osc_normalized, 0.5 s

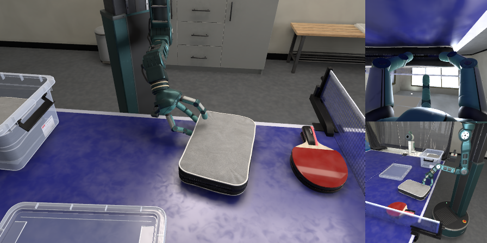R 397 -85 51, 68 44 -59, -23 89 41, 65, tips 0 -41 153, 35 20 152, -36 21 152. Camera 894 -543 601, -60 49 -63, 63 78 0

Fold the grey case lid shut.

[-0.081, -0.049, 0.034, 0.000, 0.000, 0.000, 0.03, 0.000, -0.022, 0.000, 0.016, 0.010, -0.001, -0.019, 0.010, 0.000]
